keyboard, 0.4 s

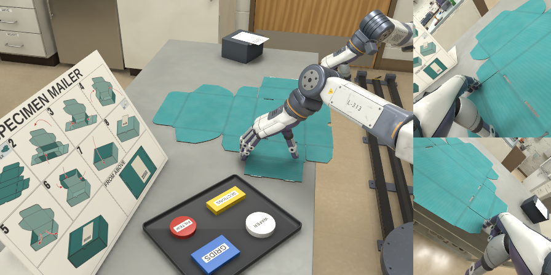R 387 577 1093, 8 100 -2, -97 8 24, 68, tips 15 -12 123, 15 97 126, 6 44 75, -10 40 66, -21 39 60. L 155 575 766, 8 100 -2, 97 -9 -23, 96, tips 15 12 123, 21 -106 124, 4 -106 125, -13 -107 122, -28 -104 102. Base. Camera 1374, 0 57 82, 100 0 0

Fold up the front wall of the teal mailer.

R> a59 r25 w18 z2 index -1 9 -2 L> index 0 -1 0
